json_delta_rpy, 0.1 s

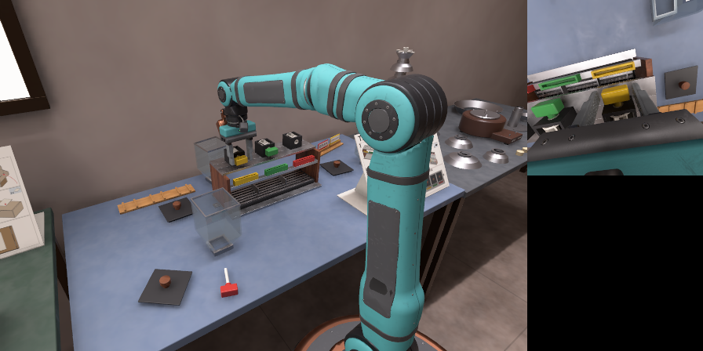R 661 -95 189, -9 2 -100, 25 97 0, 58. Base. Camera -47 526 668, 60 -62 -50, -72 -69 -1

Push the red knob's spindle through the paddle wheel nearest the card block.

{"arm": {"position": {"x": -0.4, "y": 0.0, "z": 5.8}, "grip": 0.58}}
